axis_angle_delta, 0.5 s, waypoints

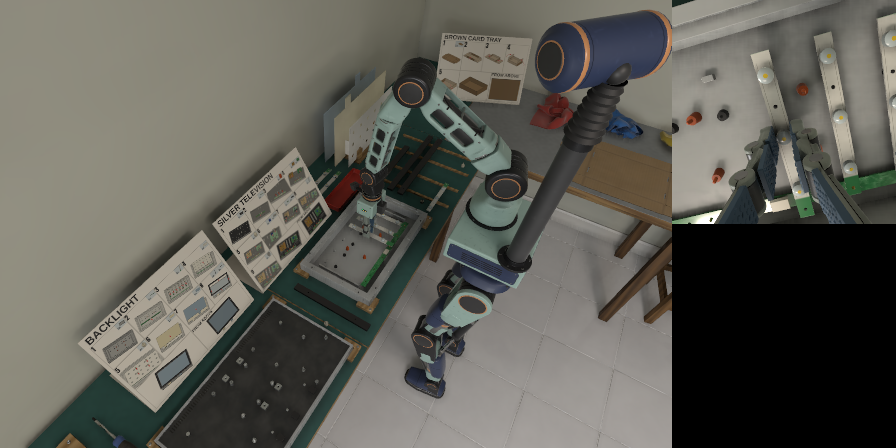R 389 71 35, 0 0 -100, 0 -100 0, 15. Base. Camera -35 966 1226, 34 -55 -76, -84 -54 0

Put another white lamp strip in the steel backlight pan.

position: 0.0 0.0 -0.9; rotation: -0.06 0.25 0.97 0.3; gripper: 0.0
base: 0.0 0.0 0.0
